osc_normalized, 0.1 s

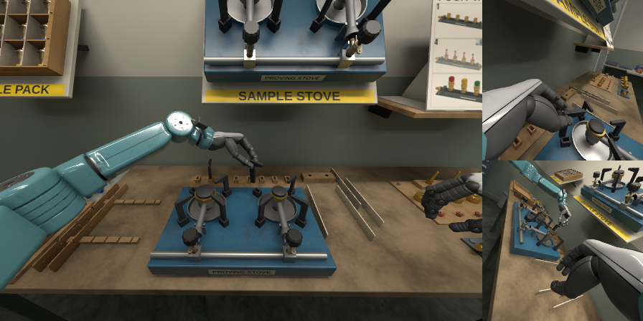R 408 -385 181, 17 19 -97, 65 72 26, 22, tips 15 28 124, 21 65 125, 4 66 126. L 610 -32 175, -41 -65 -64, -82 57 -5, 4, tips 15 -37 125, 22 -54 126, 4 -57 126. Base. Head 0 33. Camera 213 0 437, 84 0 -54, 0 -100 0

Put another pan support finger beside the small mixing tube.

[0.000, 0.000, 0.000, 0.000, 0.000, 0.000, 0.52, 0.000, 0.000, 0.000, 0.000, 0.000, 0.000, 0.000, 0.000, 0.000, -0.009, -0.018, -0.024, -0.003, -0.003, -0.068, 1.00, 0.000, 0.000, 0.000, 0.000, 0.000, 0.000, 0.000, 0.000, 0.000, 0.000, 0.000, 0.000, 0.000, 0.000]
